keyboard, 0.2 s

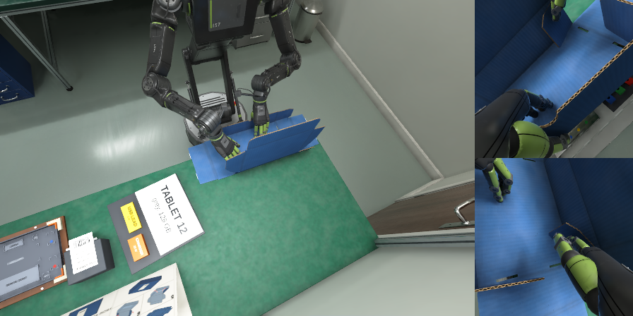R 15 866 401, -26 96 12, 87 29 -40, 29, tips 55 104 74, 28 143 97, 3 153 103, -17 142 101, -39 123 85. L 180 920 566, -2 100 9, -23 -9 97, 52, tips 24 -41 125, 21 -106 124, 5 -110 122, -12 -107 122, -28 -104 103. Base. Camera 1740, 10 92 39, 99 -10 0

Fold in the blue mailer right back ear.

R> d17 f4 s6 q1 x1 index -1 0 0 middle 0 -2 1 L> x15
